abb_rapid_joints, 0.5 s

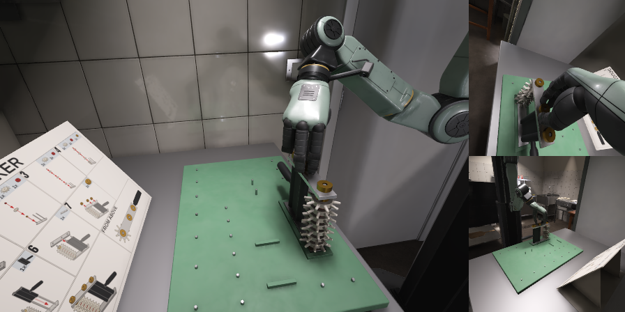R joints 8 5 122 37 -109 -53, 481 69 189, 0 0 -100, 45 89 -1, 20, tips 19 35 149, 31 74 150, 8 75 150, -13 49 79. Torso joints 816. Base. Camera 631 481 422, 2 -89 -46, -100 0 -4
MoveAbsJ [7.5,4.7,121.8,36.6,-108.7,-53.3], vmax, fine, tool0;
g_MoveTo 20.0;
Set_thumb [18.9,35.4,148.8];
Set_index [30.8,73.5,150.5];
Set_middle [8.4,75.5,150.2];
Set_ring [-13.4,48.7,79.4];
Set_torso [815.6];
Set_base [0.0,0.0,0.0];

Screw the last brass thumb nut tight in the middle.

MoveAbsJ [3.2,-2.6,130.0,22.1,-96.6,-30.0], vmax, fine, tool0;
g_MoveTo 3.3;
Set_thumb [20.9,48.2,146.5];
Set_index [29.8,69.6,148.8];
Set_middle [8.3,69.4,148.2];
Set_ring [-13.4,48.8,73.9];
Set_base [0.1,0.0,0.0];
